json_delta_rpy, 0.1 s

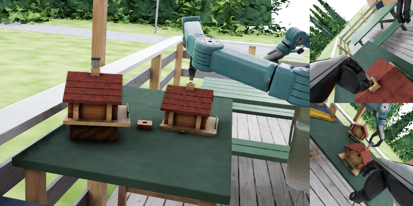R 449 -170 223, 1 0 -100, 70 71 0, 61, tips 15 9 125, 21 85 126, 4 84 125. L 645 79 236, 0 1 -100, -60 80 0, 21, tips 15 -29 124, 21 -65 125, 4 -66 125. Base. Camera -364 1197 497, 71 -65 -27, -65 -75 8

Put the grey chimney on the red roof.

{"right": {"grip": 0.64}, "left": {"position": {"x": 0.1, "y": 0.4, "z": -1.5}, "grip": 0.07}}
